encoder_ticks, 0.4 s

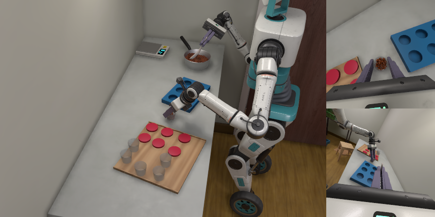R joints 16 5 6 122 -100 95 115, 415 -39 224, 18 95 -24, 91 -8 40, 3. L joints -14 53 14 120 -119 70 -7, 447 370 37, 53 -22 -82, -38 -92 0, 51. Torso joints 361. Base. Camera 11 1566 1091, 29 -72 -63, -93 -37 1
2231,2106,2116,3438,914,3134,3353,3,1884,2656,2213,3411,697,2839,1973,51,361,0,0,2048

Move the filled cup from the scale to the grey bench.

2231,2106,2116,3438,914,3134,3353,0,1881,2655,2215,3413,697,2838,1973,63,361,0,0,2048
